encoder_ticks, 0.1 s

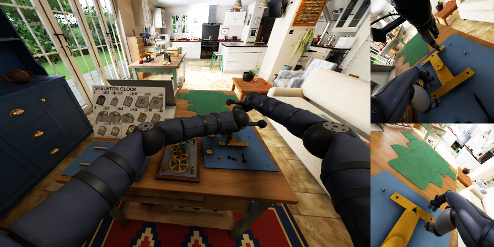R joints 92 23 -105 39 90 -47 20, 788 -262 60, 0 0 -100, 100 1 0, 32, tips 15 23 124, 24 71 126, 6 70 126, -10 40 66, -22 39 60. L joints 87 -14 -90 56 52 -76 74, 614 -176 62, 0 0 -100, -100 2 0, 32, tips 15 -23 124, 24 -70 125, 6 -70 125, -10 -40 66, -21 -40 59. Torso joints 576. Base. Camera 137 5 509, 80 5 -60, 6 -100 0
3097,2313,856,2495,3073,1509,2273,32,15,23,124,24,71,126,6,70,126,-10,40,66,-22,39,60,3036,1890,1019,2688,2636,1180,2889,32,15,-23,124,24,-70,125,6,-70,125,-10,-40,66,-21,-40,59,576,0,0,2048

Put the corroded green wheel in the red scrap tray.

3104,2323,863,2520,3076,1504,2255,32,15,23,125,24,71,126,6,70,126,-10,40,65,-21,39,59,3061,1999,1054,2826,2671,1192,2794,32,15,-24,124,24,-69,125,6,-69,125,-10,-40,65,-21,-40,59,576,0,0,2048
